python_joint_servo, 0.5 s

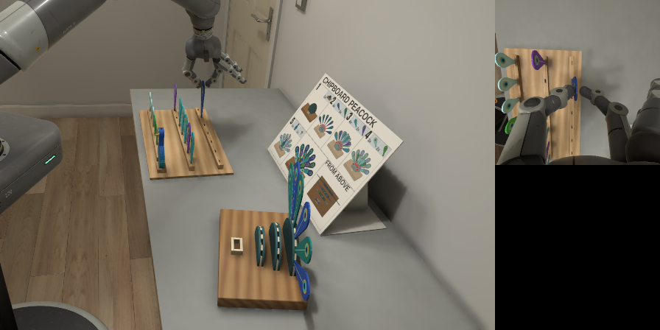R joints -61 53 18 62 -26 60 32, 297 739 157, -1 28 -96, 89 44 12, 8, tips 0 -17 175, 30 125 157, 0 14 178, -30 125 157. Torso joints 752. Base. Camera 672 -567 694, -12 84 -53, 97 21 11
arm.servo_j([-1.063, 0.922, 0.307, 1.086, -0.454, 1.047, 0.557])
arm.gripper.move(0.008)
arm.move_thumb(0.000, -0.017, 0.175)
arm.move_index(0.030, 0.125, 0.157)
arm.move_middle(0.000, 0.014, 0.178)
arm.move_ring(-0.030, 0.125, 0.157)
torso.move(0.752)
base.move(0.000, 0.000, 0.000)

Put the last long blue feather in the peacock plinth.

arm.servo_j([-1.063, 0.916, 0.306, 1.088, -0.454, 1.049, 0.557])
arm.gripper.move(0.000)
arm.move_thumb(0.000, -0.012, 0.176)
arm.move_middle(0.000, 0.008, 0.178)
